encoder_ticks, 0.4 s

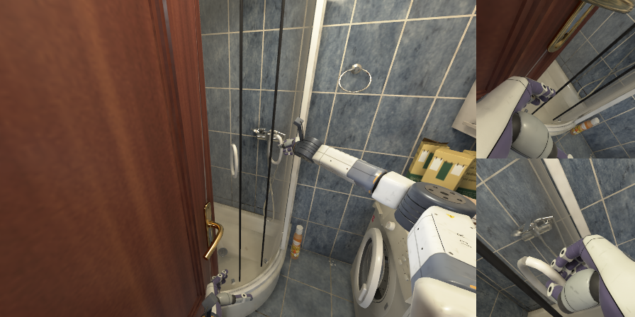R joints 77 70 -73 75 -144 36 -54, 728 -585 1165, 87 25 -43, 28 -96 1, 3, tips 16 43 121, 22 59 124, 4 62 125, -12 64 122, -28 59 109. L joints 8 0 -53 95 -14 -36 108, 450 -210 860, 14 -92 -36, -95 -23 20, 96, tips 15 12 123, 21 -106 124, 4 -106 125, -13 -107 122, -28 -104 102. Torso joints 739. Head -29 26. Camera 133 -46 1482, 79 -43 -44, -48 -88 0
2925,2845,1221,2900,414,2454,1431,3,16,43,121,22,59,124,4,62,125,-12,64,122,-28,59,109,2137,2044,1444,3126,1886,1637,3279,96,15,12,123,21,-106,124,4,-106,125,-13,-107,122,-28,-104,102,739,1722,2342

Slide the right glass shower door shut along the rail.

2893,2854,1248,3097,301,2608,1579,0,18,62,112,20,42,117,4,53,121,-12,58,120,-27,59,109,2134,2045,1444,3131,1884,1636,3279,96,15,12,123,21,-106,124,4,-106,125,-13,-107,122,-28,-104,102,739,1722,2342
